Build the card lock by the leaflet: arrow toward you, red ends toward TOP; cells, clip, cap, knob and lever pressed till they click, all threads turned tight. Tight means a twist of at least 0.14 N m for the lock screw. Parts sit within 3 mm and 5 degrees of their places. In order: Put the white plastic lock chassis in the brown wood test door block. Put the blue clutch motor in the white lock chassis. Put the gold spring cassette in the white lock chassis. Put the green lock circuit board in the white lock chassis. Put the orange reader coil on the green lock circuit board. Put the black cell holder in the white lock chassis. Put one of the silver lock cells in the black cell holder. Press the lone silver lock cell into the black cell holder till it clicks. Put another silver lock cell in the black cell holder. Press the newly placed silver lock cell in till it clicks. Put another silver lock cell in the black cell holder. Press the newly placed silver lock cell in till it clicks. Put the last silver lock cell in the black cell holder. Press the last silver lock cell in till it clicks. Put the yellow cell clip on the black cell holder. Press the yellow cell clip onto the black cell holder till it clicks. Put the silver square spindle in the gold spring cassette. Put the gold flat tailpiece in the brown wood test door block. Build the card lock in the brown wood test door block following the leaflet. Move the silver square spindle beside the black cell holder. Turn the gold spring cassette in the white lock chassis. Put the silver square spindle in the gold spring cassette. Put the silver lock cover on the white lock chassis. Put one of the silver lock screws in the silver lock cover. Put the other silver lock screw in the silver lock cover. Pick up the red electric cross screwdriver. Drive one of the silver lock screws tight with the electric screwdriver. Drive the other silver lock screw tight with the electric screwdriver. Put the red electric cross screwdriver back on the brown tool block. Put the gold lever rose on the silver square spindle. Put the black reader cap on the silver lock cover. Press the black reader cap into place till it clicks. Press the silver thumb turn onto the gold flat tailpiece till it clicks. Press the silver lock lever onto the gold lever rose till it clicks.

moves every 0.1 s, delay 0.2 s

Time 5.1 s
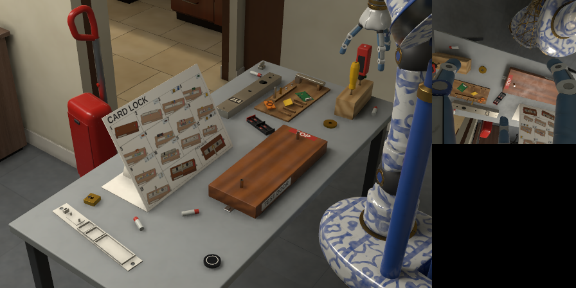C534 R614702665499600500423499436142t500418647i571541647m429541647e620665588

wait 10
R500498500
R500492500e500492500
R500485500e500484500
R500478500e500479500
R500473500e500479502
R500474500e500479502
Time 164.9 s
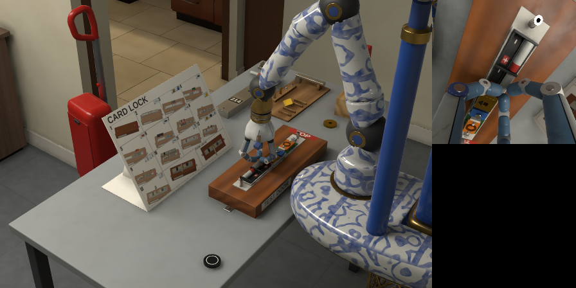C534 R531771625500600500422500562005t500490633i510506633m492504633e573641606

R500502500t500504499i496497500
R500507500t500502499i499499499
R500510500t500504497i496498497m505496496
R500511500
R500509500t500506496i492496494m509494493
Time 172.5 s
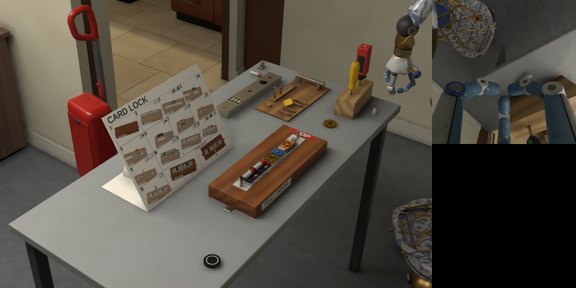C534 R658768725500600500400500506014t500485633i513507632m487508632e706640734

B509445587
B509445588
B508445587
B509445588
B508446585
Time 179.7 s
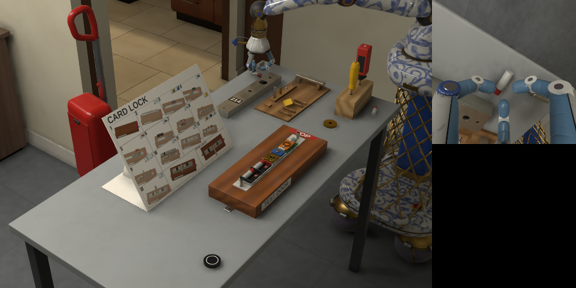C534 R539786800500600500560500580029t500478633i519511633m481511632e617701789

hold
hold
Rt500503500i498499500m502499500
Rt500505500i496498500m504498500
Rt500505500m504498500
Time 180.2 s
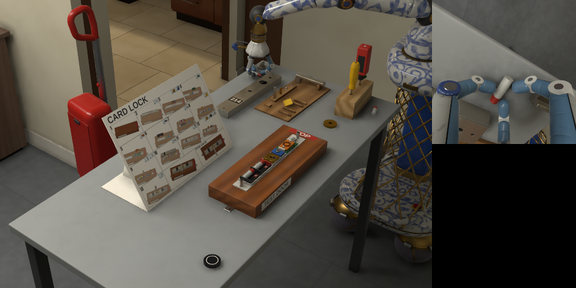C534 R539789800500600500560500580028t500479633i519511632m481511632e617703789

Rt500504500i496498500m504498500
Rt500504500i496497500m504498500
Rt500499500i496497500m500499500
Ri495497500m499500500
Ri495496499
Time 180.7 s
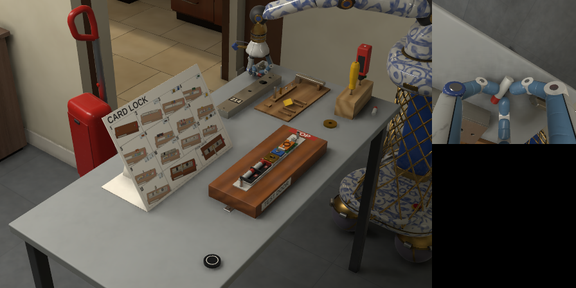C534 R539789800500600500560500580018t500483633i514509634m485509633e617703789

Rt500501499i499499499m501499500
Rt500504498i498498497m504498498
Rt500506497i496496496m507496496
Rt500507497i494495495m507495495
hold
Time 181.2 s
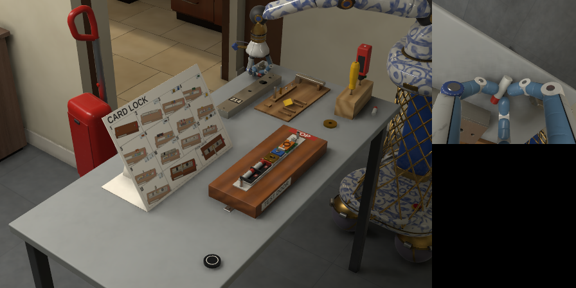C534 R539789800500600500560500580015t500483633i511508633m487508632e617703789

Rt500507496m503496497
R500498500i495495496m504496497
R500493500
R500488500
R501486500
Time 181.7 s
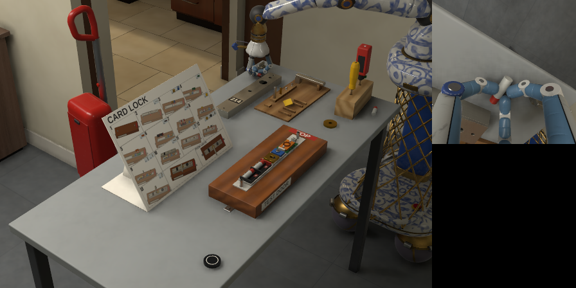C534 R539788800500600500560500580011t500483633i508508631m490508630e617702789

R501486500
R500491500
hold
Ri499495498m501496499
hold
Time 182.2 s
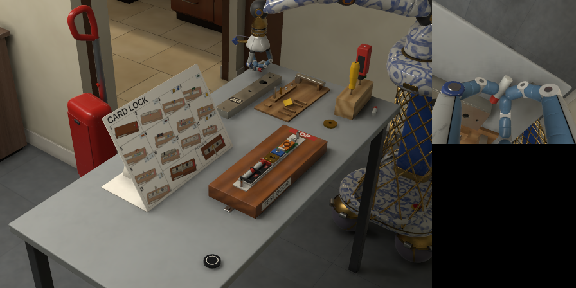C534 R539783800500600500560500580010t500483633i507508631m491508630e618699789

R501498499
R504490494
R508481487500499500500i498495497m502496498
R516480473500496499500
R524485460500494499500
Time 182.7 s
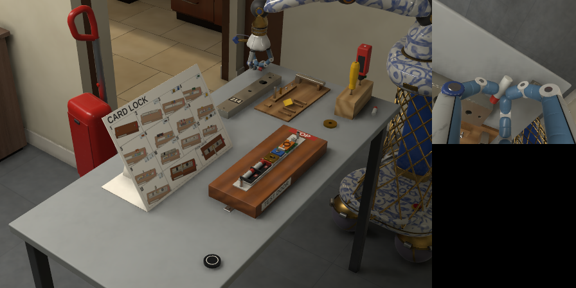C534 R541780797499600500560500580010t500483633i507508631m491508630e619694786

R529489451500492500500
R530491449500490500500
R530492449500489499500
R530494450500488499500
R530494449500487499500
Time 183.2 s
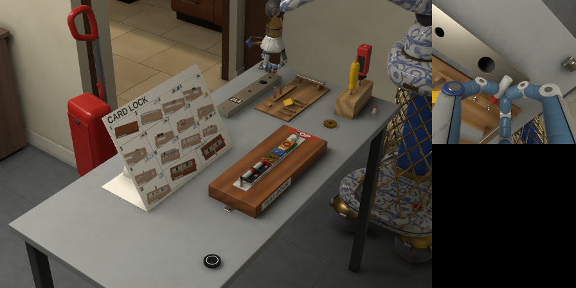C534 R555774774499600500547500588010t500483633i507508631m492508630e629677772

R530493449500487499500
R530493449500487499500
R530493449500486500500
R530493449500486500500
R530493449500486499500
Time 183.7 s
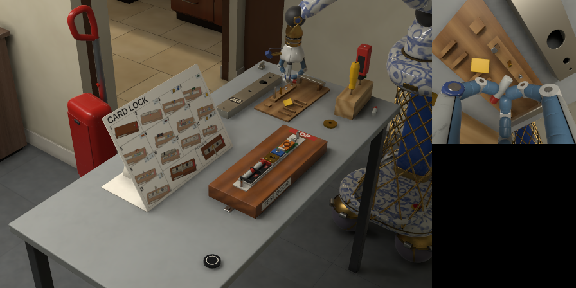C534 R570771747499600500525500597010t500483633i507508631m492508630e641668760

R530494451500486499500
R530493450500486499500e515494486
R530494450500487500500
R529494450500488500500
R530493449499488500500
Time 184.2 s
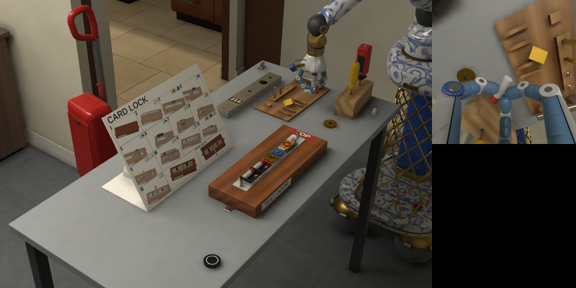C534 R585767721500600500500500600010t500483633i507508630m492508630e650664752

R530493449499489499500
R529493451500490499500
R526494455500492500500
R522495463500494500500
R517496473499496500500
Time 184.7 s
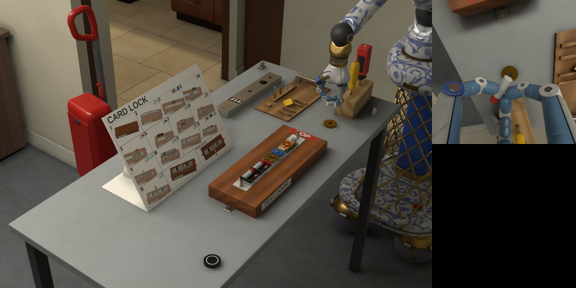C534 R600764695500600500481500598010t500483633i507508630m492508630e657666742

R509498485
hold
hold
hold
hold
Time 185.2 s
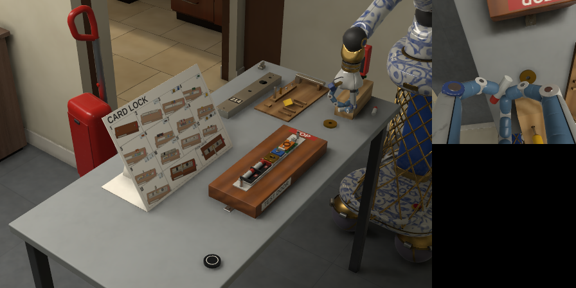C534 R605763687500600499477501597010t500483633i507508630m492508630e659667739

hold
R500500501
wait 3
B500501499
B500503494
B500508487
B499513479
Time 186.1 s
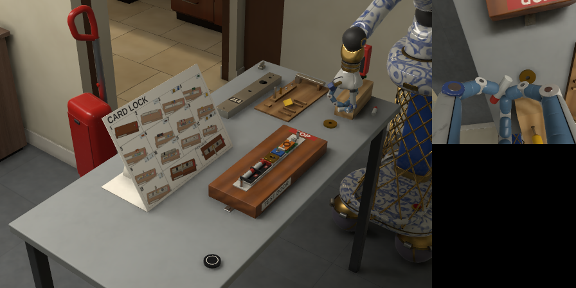C534 R604763688500600499478501598010t500483633i507508630m492508630e659667739

B499518471
B499522463
B500526457
B500529451
B500533444
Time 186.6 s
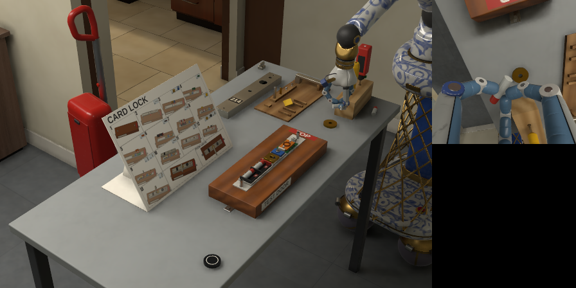C534 R600763695500600499489501599010t500483633i507508630m492508630e660667739

B500537437
B500541432
B500544428
B500546424
B500548420
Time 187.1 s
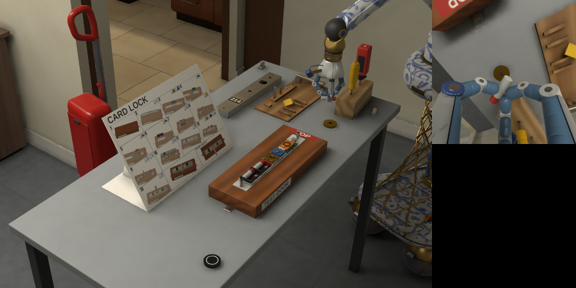C534 R592763709500600499512501599010t500483633i507508630m492508630e661667739

B501550416
B501552414
R500500500 B501553413
B501553413
B501553412
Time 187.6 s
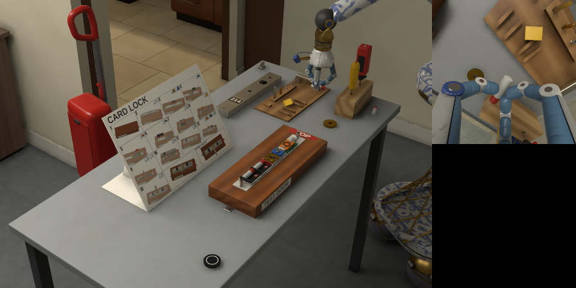C534 R588763730500600499541501591010t500483633i507508630m492508630e663667738

B501553412
B501552412
B501551416
B501550417
B500548420
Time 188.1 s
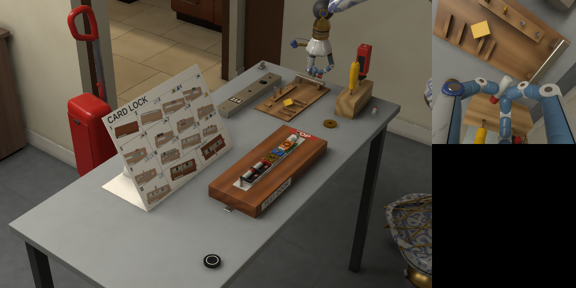C534 R591763753500600499567501574010t500483633i507508630m492508630e664667737

B500546423
B500543428
B500541433
B500538437
B500534444
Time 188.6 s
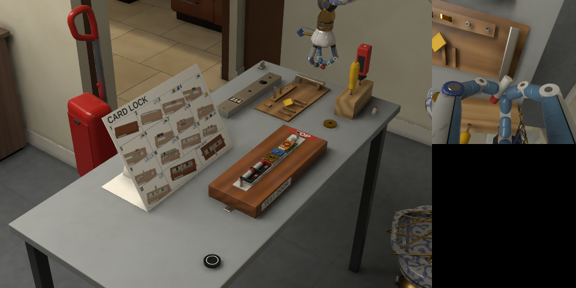C534 R599763770499600500585501553010t500483633i507508630m492508630e665667735

B500530450
B499526456
B499522463
B499518470
B500514478
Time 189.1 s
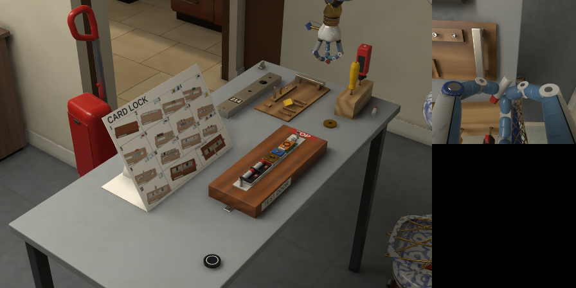C534 R606763780499600500593501538010t500483633i507508630m492508630e666667734

B500509485
hold
hold
hold
hold
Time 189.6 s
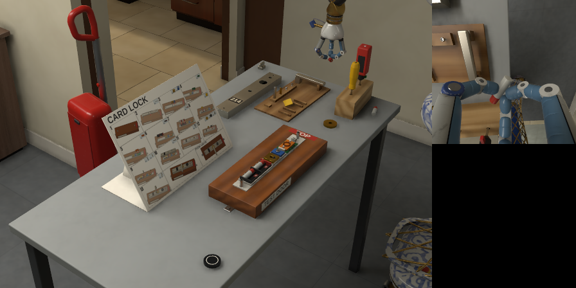C534 R608763783499600500594501533010t500483633i507508630m492508630e666667734

hold
B501503499
B503510499
B505518498
B508526497
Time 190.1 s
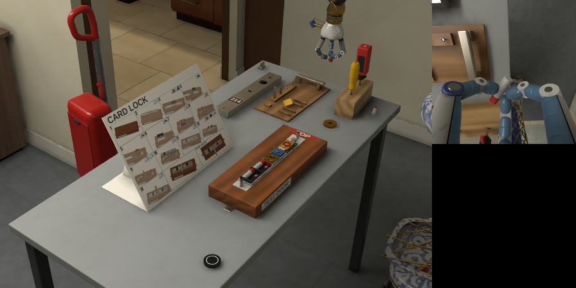C534 R608763782499600500594501533010t500483633i507508630m492508630e664667733

B511534495
B513541494
B515548494
B517555493
B518560492
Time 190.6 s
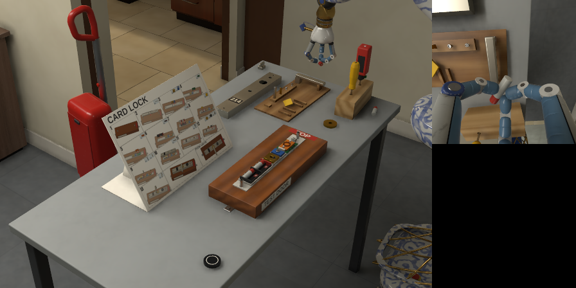C534 R594763772499600500595501531010t500483633i507508630m492508630e650667722

B519563491
B521566491
B522570491
B521570491
B521569491
